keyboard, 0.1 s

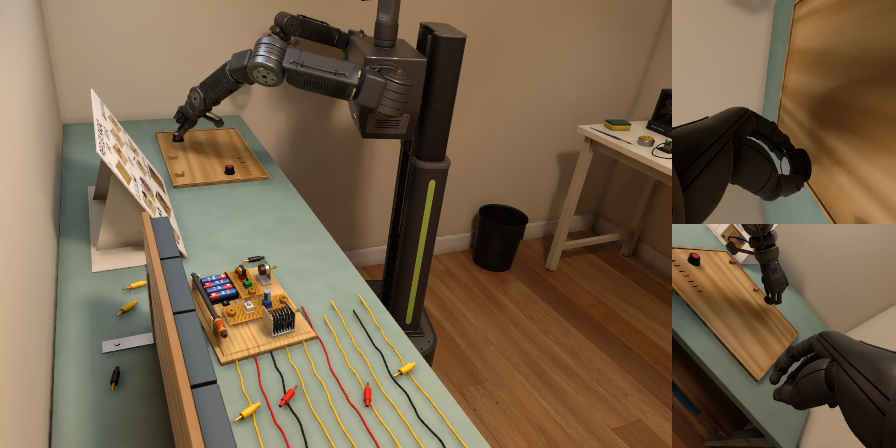R -214 499 1883, 0 100 0, -84 0 -53, 0, tips 8 35 104, 21 43 102, 2 46 106, -9 35 51, -18 34 46. L -435 621 1630, -57 82 -7, 12 0 -99, 22, tips 12 -20 104, 20 -54 105, 6 -56 105, -8 -36 47, -18 -35 43. Base. Camera 679, 4 48 88, 100 -8 0

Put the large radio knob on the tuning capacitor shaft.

R> thumb 5 17 -17 index -3 -9 -6 middle 0 -10 -8 little 0 0 -1 L> d1 r2 s2 x15
